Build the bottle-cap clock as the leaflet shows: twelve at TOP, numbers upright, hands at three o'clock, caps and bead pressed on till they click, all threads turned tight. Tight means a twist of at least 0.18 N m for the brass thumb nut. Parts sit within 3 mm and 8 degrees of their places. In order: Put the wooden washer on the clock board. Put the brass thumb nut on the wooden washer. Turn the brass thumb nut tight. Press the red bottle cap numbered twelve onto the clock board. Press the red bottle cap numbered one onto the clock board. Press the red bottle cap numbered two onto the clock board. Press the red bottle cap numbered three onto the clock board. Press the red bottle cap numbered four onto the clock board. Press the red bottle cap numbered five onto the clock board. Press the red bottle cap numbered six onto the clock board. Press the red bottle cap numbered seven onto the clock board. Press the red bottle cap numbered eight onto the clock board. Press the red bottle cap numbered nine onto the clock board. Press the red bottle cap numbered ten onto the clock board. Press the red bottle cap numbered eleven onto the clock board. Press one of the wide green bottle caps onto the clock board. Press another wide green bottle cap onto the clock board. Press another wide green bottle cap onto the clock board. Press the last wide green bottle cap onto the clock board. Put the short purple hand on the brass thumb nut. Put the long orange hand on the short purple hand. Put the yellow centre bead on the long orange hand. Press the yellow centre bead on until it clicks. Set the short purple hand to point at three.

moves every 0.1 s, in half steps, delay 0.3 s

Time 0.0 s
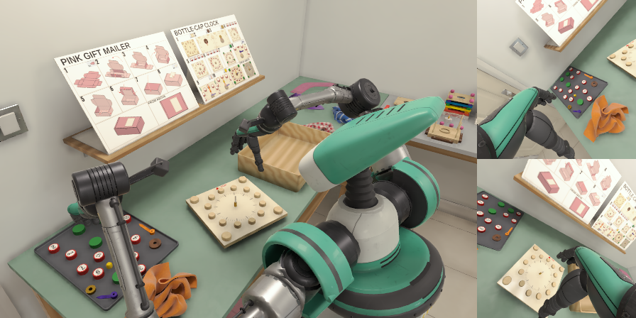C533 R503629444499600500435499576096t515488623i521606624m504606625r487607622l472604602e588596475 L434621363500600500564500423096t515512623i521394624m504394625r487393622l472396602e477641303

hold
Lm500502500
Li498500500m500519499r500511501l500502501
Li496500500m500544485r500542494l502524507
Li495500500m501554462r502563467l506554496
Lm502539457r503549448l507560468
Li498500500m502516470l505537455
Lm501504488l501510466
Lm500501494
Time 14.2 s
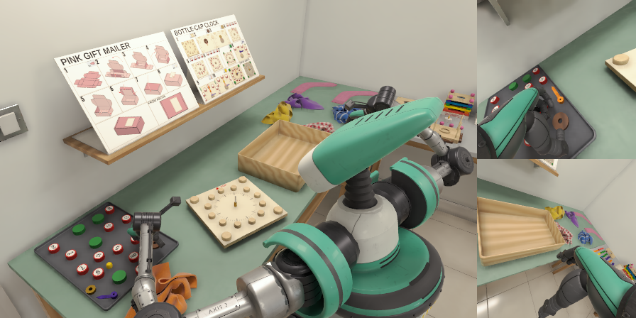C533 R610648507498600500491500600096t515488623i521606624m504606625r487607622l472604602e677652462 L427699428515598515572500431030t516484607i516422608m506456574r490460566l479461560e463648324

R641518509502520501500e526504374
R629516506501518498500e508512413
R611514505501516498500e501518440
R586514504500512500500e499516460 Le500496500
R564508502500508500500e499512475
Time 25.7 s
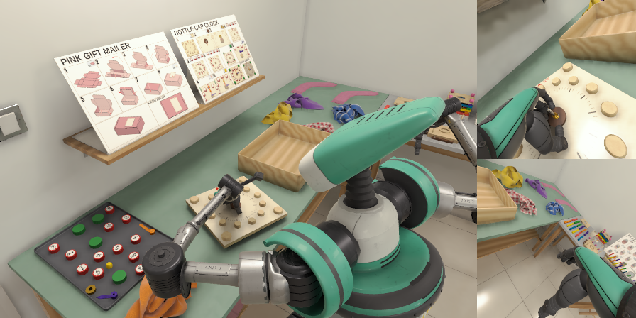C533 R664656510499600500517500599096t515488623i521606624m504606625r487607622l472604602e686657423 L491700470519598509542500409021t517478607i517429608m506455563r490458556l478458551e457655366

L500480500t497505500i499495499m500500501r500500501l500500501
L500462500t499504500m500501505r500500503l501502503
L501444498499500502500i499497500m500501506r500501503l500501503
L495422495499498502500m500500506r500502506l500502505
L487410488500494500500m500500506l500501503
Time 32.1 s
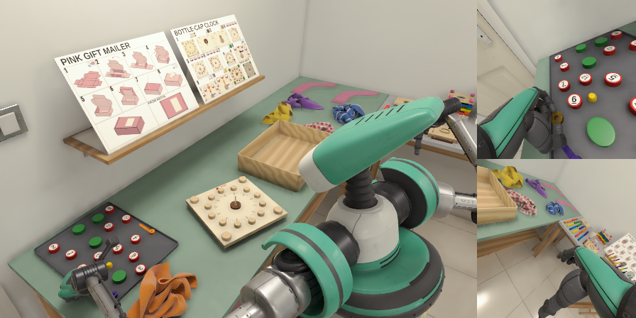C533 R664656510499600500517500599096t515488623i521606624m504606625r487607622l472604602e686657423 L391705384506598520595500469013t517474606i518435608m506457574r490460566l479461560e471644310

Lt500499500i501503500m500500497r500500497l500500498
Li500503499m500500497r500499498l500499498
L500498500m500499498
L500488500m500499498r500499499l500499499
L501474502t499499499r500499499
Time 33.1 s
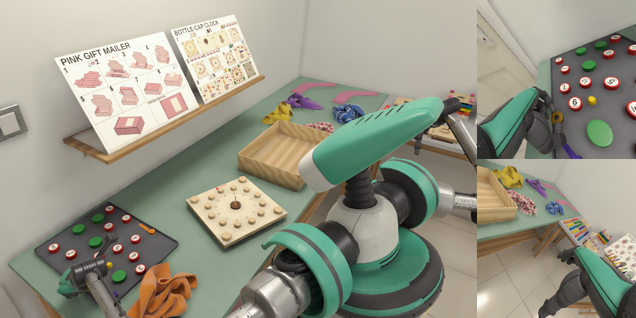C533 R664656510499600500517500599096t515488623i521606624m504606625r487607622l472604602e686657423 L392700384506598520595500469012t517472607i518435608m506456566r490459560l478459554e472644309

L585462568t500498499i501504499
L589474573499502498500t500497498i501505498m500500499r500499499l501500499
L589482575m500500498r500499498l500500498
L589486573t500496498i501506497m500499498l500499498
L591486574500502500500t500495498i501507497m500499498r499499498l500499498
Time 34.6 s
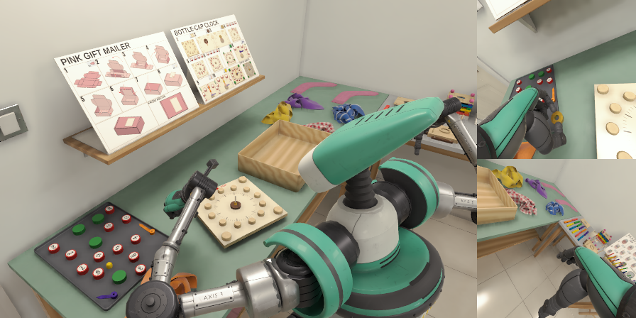C533 R664656510499600500517500599096t515488623i521606624m504606625r487607622l472604602e686657423 L454678438506598520595500468012t517472607i518435608m506455563r490457556l478458551e457648339

L587488573
L582498569500502500500
L572510560
L558522546e524502567
L535528529i501506497
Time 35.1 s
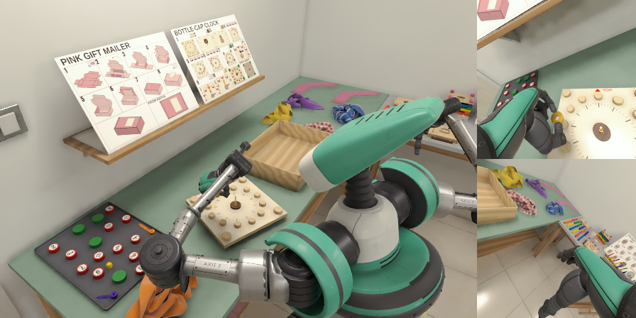C533 R664656510499600500517500599096t515488623i521606624m504606625r487607622l472604602e686657423 L478674459507598520594500467012t517472607i518435608m506455563r490457556l478458551e457648370

L519526514502502501500t499496498i501506498m500500499
L507520504t499498498i500504498
L502512501t499499499i500503499m500500502r500500501l501501501
Lm500501503r500501502l501501502
L500502500m500501503r500501502
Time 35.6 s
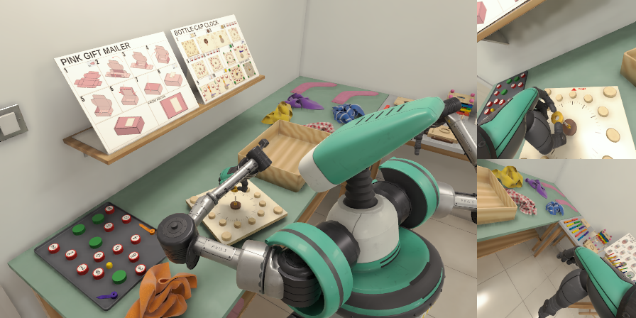C533 R664656510499600500517500599096t515488623i521606624m504606625r487607622l472604602e686657423 L491680470507598520594500466012t517472607i518435608m506455563r490457556l478458551e462650385

hold
hold
hold
L498500499e497476497
Le495448495
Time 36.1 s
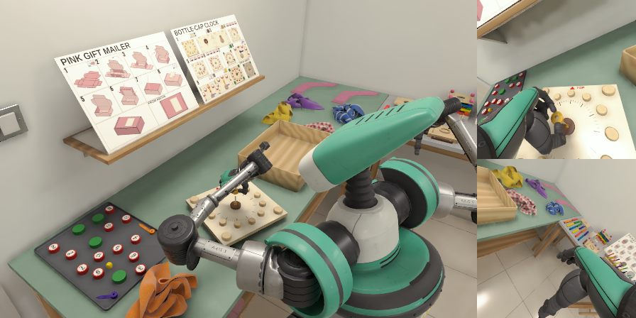C533 R664656510499600500517500599096t515488623i521606624m504606625r487607622l472604602e686657423 L491682470507598520594500465011t517472607i517435608m506456566r490458558l479459553e462651385

L499500498498498501500i501504498m500500501r500500501l500500501e497432495
L499500496t500498498i501505498e502428494
L497500497t500497498m500499499r500499499l500500499e504430493
L497500497t500496498i501506498m500499498r500499498e509428492
L497500497i501506497m500500497r500499498l500499498e512430493
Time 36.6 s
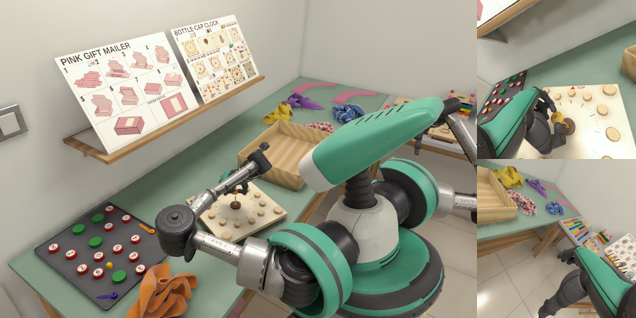C533 R664656510499600500517500599096t515488623i521606624m504606625r487607622l472604602e686657423 L491682470507598520594500466011t517472607i518435608m506456566r490458559l478459553e462642384

L497498497t500495498i501507497m500500498r500499498e518426495
L497502497498498499500t500496498e525428499
Le525436499
L498498499t500495497m500500499
Li501506497e505486497
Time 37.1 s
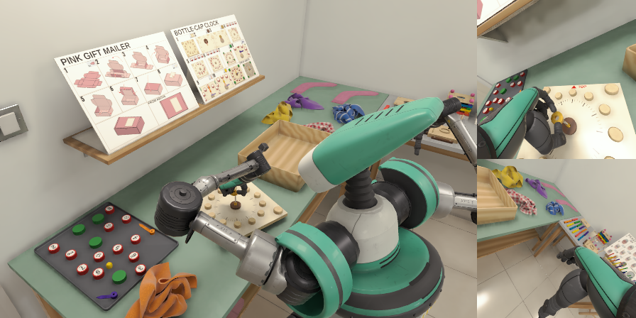C533 R664656510499600500517500599096t515488623i521606624m504606625r487607622l472604602e686657423 L491682470507598520594500465012t517472607i518435608m506455563r490457556l478458551e466619382

Lt500498498i501504498
Lt500499499m500500501r500501501
Lm500500503r500501502l501501501
L502500501l501501502
L505504504m500500502
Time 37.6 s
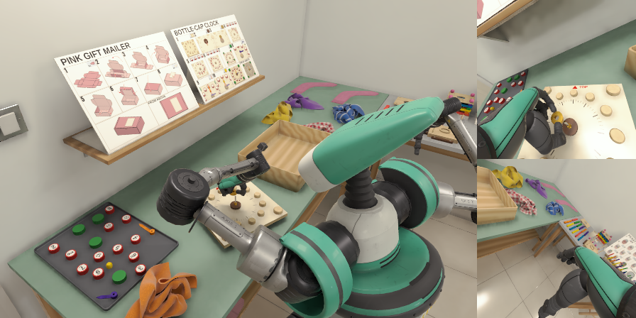C533 R664656510499600500517500599096t515488623i521606624m504606625r487607622l472604602e686657423 L491682470507598520594500466012t517472607i518435608m506455563r490457556l478458551e468614382

L507508504
L509508505
L505508504
L503514503
L502524501
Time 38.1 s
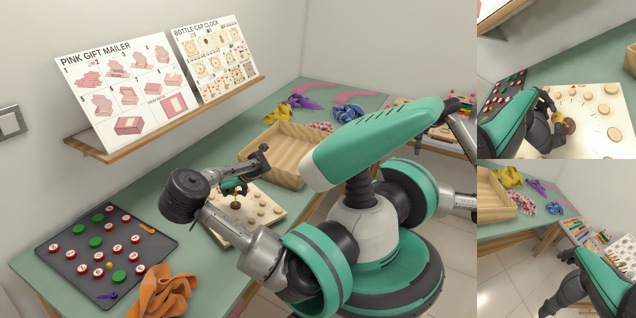C533 R664656510499600500517500599096t515488623i521606624m504606625r487607622l472604602e686657423 L492683471507598519594500465012t517472607i518435608m506455566r490458558l479459553e468615383

L501534498i500503499m500501501r500501501l500500501
L501536498
L501528498
L500516500e503500505
L500506500
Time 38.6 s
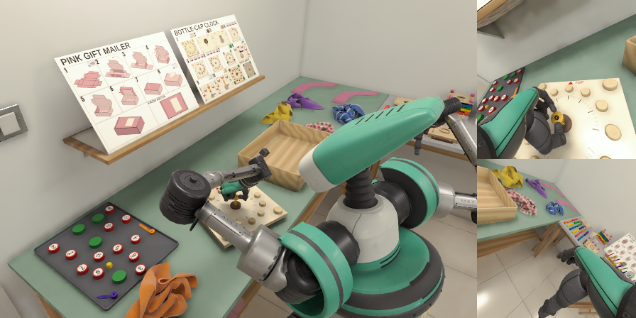C533 R664656510499600500517500599096t515488623i521606624m504606625r487607622l472604602e686657423 L493689471507598519594500466011t517472607i518435608m506456566r490458559l478459554e468617386

hold
hold
hold
L498500499
hold
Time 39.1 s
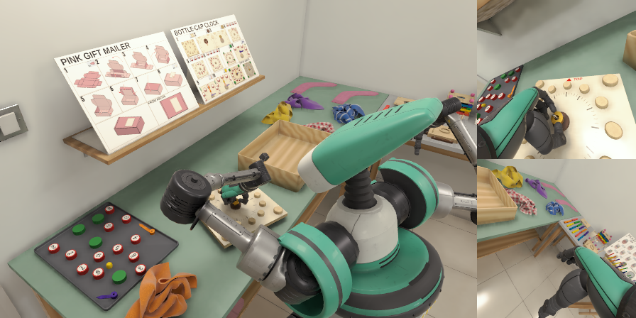C533 R664656510499600500517500599096t515488623i521606624m504606625r487607622l472604602e686658424 L493692471507598520594500465011t517472607i517435608m506456567r490459559l478459554e468618387

hold
hold
hold
L500502500
L500506500
L500508500
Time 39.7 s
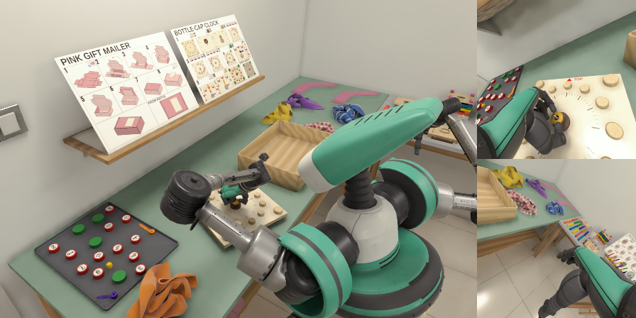C533 R664656510499600500517500599096t515488623i521606624m504606625r487607622l472604602e686658424 L493693471507598520594500465011t517472607i517435608m506456567r490459559l478459554e468618387

L500498500t500498499i501504498
Lm500499499r500499499l501500499
hold
Ll500500499
hold
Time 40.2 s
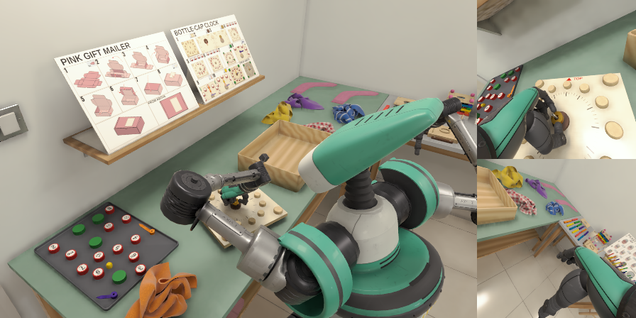C533 R664656510499600500517500599096t515488623i521606624m504606625r487607622l472604602e686658424 L493693471507598520594500465011t517472607i518435608m506456567r490459559l478459554e468619387

hold
Lt499499499i500503499
L502498499
hold
L502502499m500501501l501500501
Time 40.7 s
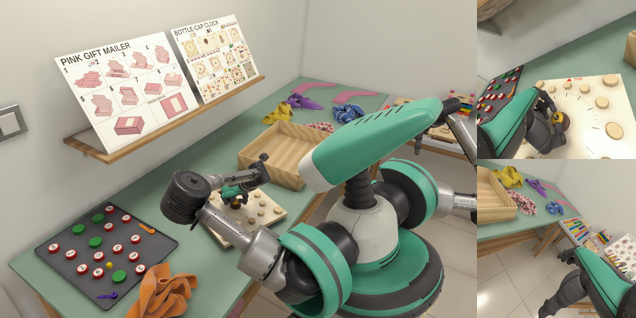C533 R664656510499600500517500599096t515488623i521606624m504606625r487607622l472604602e686658424 L493693471507598520594500465012t517472607i518435608m506455566r490458559l478459553e468619387

L501506498
L501510498
L500512500
L500500500t500497499i501505499r500501501
L500498500i501505499
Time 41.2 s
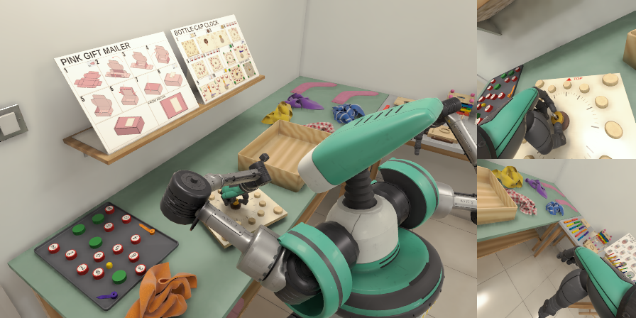C533 R664656510499600500517500599096t515488623i521606624m504606625r487607622l472604602e686658424 L493693471507598520594500465011t516472607i517435608m506456566r490458559l479459554e468619387

Lt500497498m500499499r499500499l500500499
hold
hold
hold
L500500500500502500500m500500499
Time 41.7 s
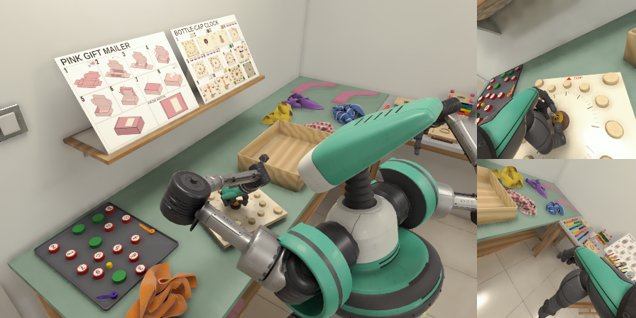C533 R664656510499600500517500599096t515488623i521606624m504606625r487607622l472604602e686658424 L493694471507598520594500466011t517472607i518436608m506456566r490458558l478459553e468619387

L500500500500516500500
L500502500500534500500
L500502500501556498500t500497498e477504450
L501502502501574498500
L501502502501586498500t500496498i501506498
L501502502499592498500i501507498m500500499r500499499l500499499e484506448
L501500502499586498500t500495497i501508497r500499498
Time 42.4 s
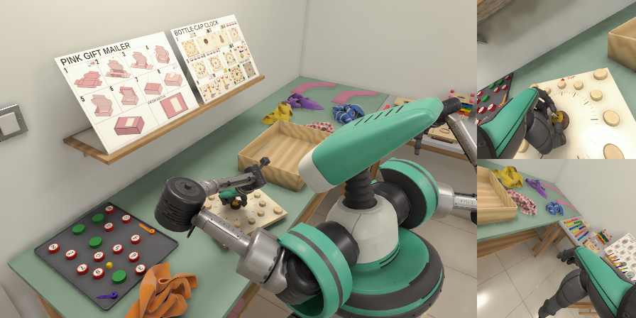C533 R664656510499600500517500599096t515488623i521606624m504606625r487607622l472604602e686658424 L493694471511598517583500444011t517472607i518435608m506455565r490458558l478459553e465620381

L503500503501576498500t500494497m500500498l500499499
L503498503503570497500t501493497i502509497l500500499
L505498505502572499500i502509496e484556498
L507496506502576499500
L507496506502580499500t501492496
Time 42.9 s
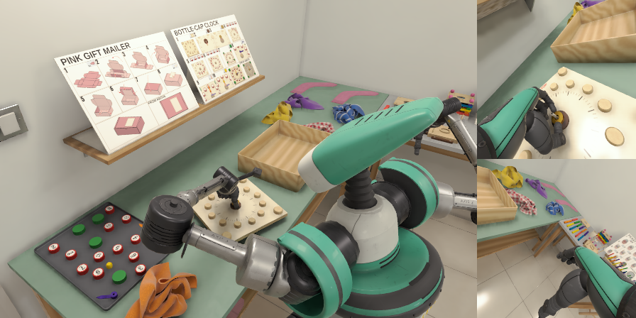C533 R664656510499600500517500599096t515488623i521606624m504606625r487607622l472604602e686658423 L493694471520598503521499402011t516472607i517435608m506455564r490457557l478458552e460623370

L507496506501588498500
L507494506501600498500e519544578
L507494506502610499500e535530597
L507494506502612501500e550520610
L507494506500612500500e566512617
